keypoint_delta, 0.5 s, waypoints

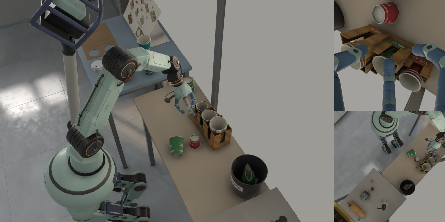R 43 1292 1055, 38 84 -40, -6 45 89, 51, tips 0 -46 146, 41 24 146, 5 -3 135. Base. Camera 1437, -5 77 63, 100 6 0

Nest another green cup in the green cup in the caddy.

R472532468494488487438500447t500500500i500500500m500501500 B500500500
